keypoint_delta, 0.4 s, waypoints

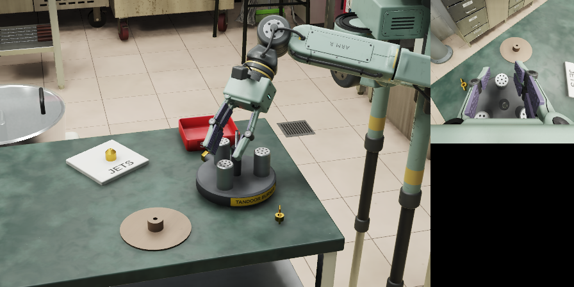R 23 682 1196, -39 67 -63, -85 0 52, 48. Base. Camera 803, 0 49 87, 100 0 0

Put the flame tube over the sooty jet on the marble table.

R501547499500500501500500501 B500500500
